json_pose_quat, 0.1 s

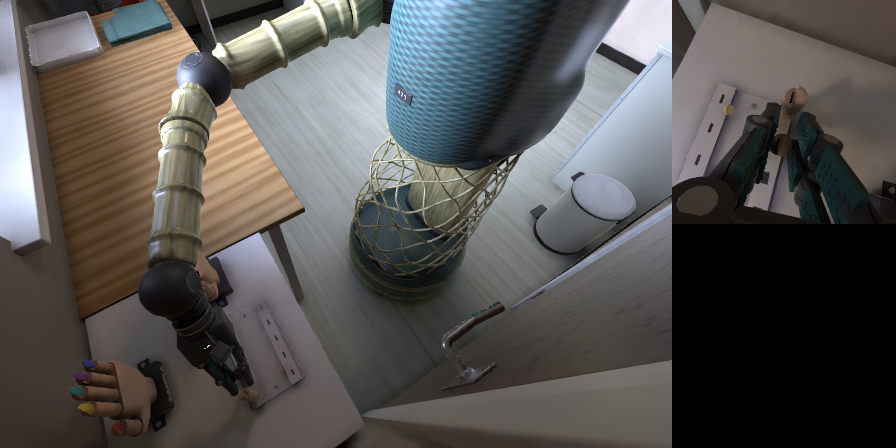R 811 308 94, 0 53 -85, 100 -1 0, 19. Base. Camera 672 472 759, -26 -45 -86, -85 53 -2
{"arm": {"position": [0.811, 0.308, 0.094], "rotation": [0.194, -0.681, -0.678, -0.197], "gripper": 0.019}, "base": [0.000, 0.000, 0.000]}

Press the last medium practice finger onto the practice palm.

{"arm": {"gripper": 0.000}}
